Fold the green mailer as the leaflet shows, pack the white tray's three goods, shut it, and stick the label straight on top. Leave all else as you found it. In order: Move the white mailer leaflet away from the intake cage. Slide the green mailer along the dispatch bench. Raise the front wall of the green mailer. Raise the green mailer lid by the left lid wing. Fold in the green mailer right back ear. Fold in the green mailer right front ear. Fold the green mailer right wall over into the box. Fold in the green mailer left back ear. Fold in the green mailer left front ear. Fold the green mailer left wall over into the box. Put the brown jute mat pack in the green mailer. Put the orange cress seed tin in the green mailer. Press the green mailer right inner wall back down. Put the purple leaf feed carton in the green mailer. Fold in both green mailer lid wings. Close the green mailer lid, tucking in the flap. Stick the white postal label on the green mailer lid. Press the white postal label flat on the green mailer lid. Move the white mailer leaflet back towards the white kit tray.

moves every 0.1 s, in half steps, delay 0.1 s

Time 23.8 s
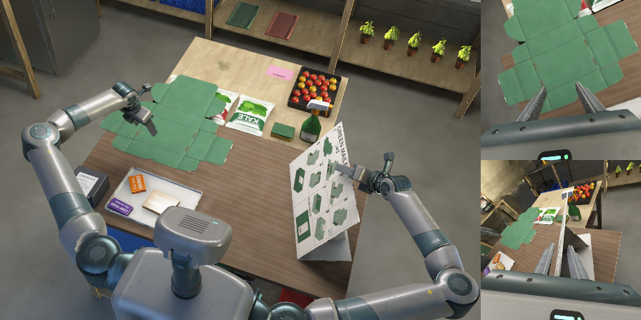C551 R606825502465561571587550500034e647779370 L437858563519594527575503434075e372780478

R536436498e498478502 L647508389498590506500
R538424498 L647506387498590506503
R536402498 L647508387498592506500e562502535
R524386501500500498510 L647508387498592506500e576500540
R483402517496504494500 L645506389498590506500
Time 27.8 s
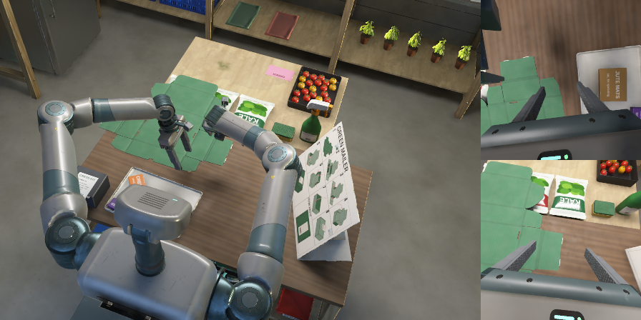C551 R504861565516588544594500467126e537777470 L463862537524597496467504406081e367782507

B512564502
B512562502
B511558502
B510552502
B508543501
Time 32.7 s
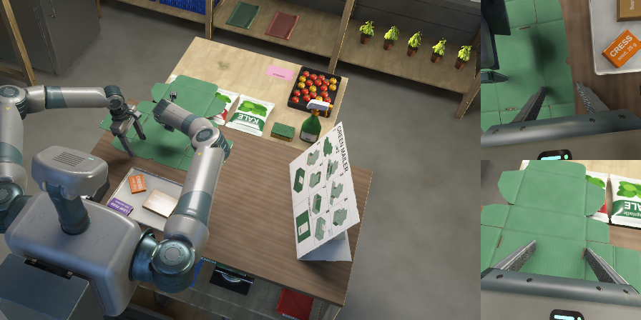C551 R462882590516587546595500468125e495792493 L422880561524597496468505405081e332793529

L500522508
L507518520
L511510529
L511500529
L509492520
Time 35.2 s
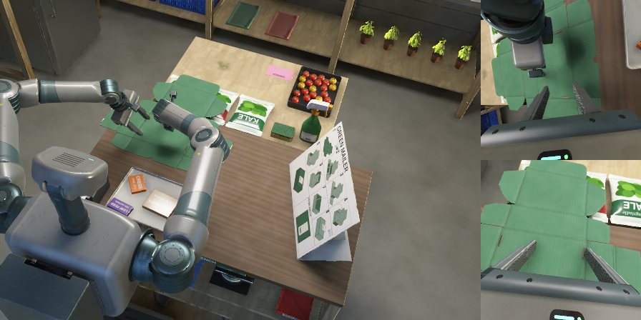C551 R462882590517587546594500466125e495793493 L428867581534591523469534411054e333787530

L521556555472500509500
L518562547470500509500
L514562535474498509500
L511554525480498507500
L509538514488500505500
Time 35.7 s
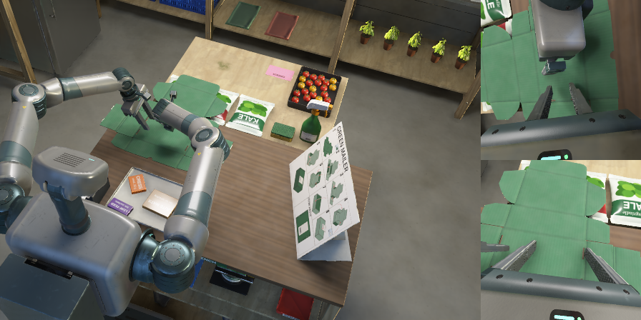C551 R462882590517587546594500466125e495793493 L431877590528596506467515407044e351795533

L504520508494500502500
L502510504
hold
hold
hold
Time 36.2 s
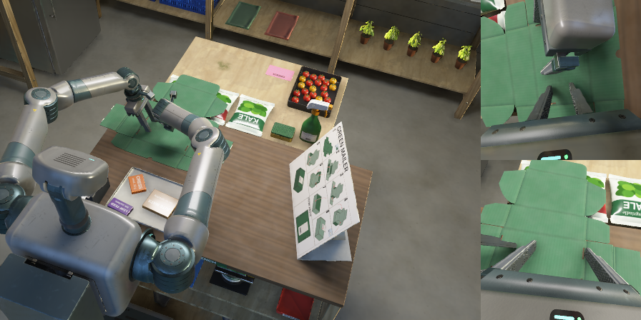C551 R462882590517587546594500466125e495793493 L432881591526596502467511406044e355797533

hold
hold
hold
L500504504
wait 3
L495462482498500500504
L488430459498500500521e448450499
L474428419496500502500e416440492
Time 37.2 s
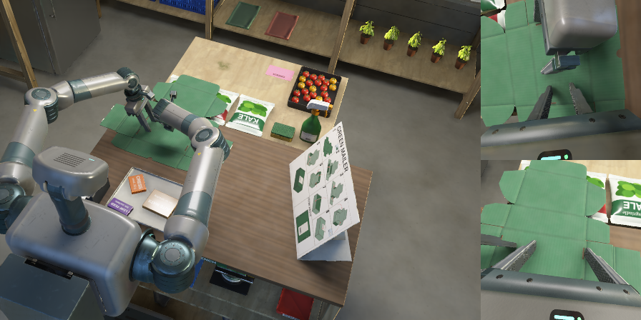C551 R462882590517587546594500466125e495793493 L431879591526596502467511406061e352795533

L460460382492500502515e401450487
L453498360490500504500
L453520360488500503500
L465540392
L479550431
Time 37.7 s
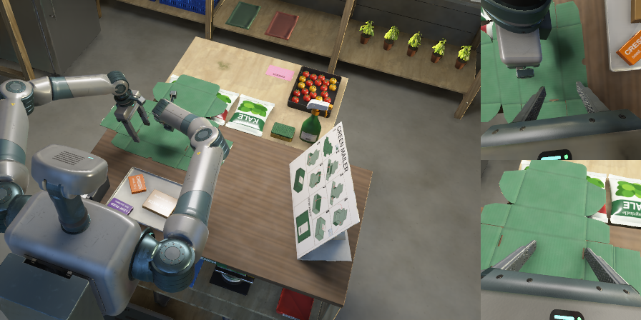C551 R462882590517587547594500466125e494792493 L424873568525597499468507406080e333789530

L490546466
L499532486
L500518496
hold
hold
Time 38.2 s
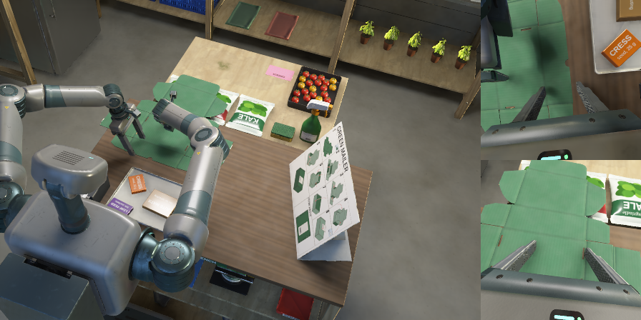C551 R462882590517587546594500466125e494792493 L421879562525597496467505406080e331792529

hold
L500512508500504502500
L499520512500506502500
L499528512
L501526512
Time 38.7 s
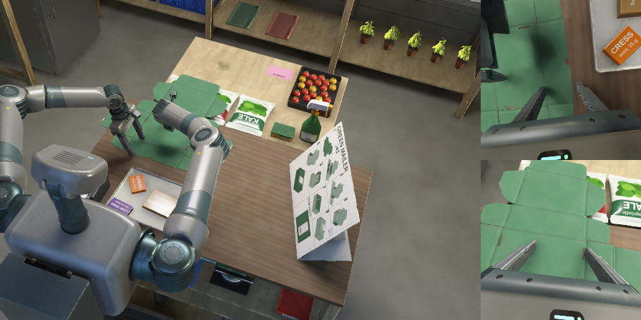C551 R462882590517587546594500466125e494792493 L421881563524597496465505406080e332793529

L507520522500502500500
L512510531
L514500531
L511494523e510492504
L504494504e498490502
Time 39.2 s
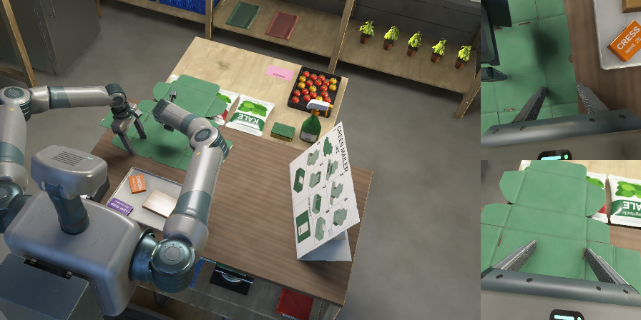C551 R462882590517587547594500466125e494793493 L422883565523597494464503407081e335794530

L500498494e484488497
L500506494
L502512500
L506512510
L509506518
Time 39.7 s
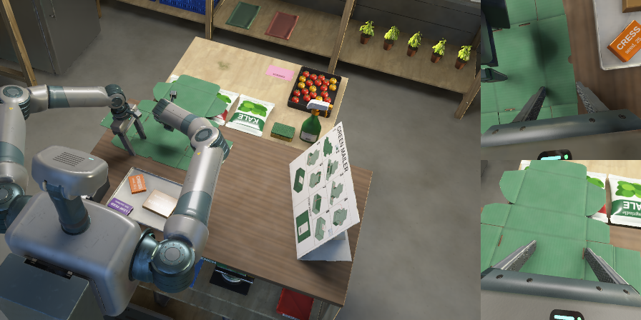C551 R462882590517587547594500466125e494793493 L422883565524597495465504407080e334793530

L509494520512500495500
L507478518522500491500
L507464516531500488500
L507452516535500486500
L509448518535500486500
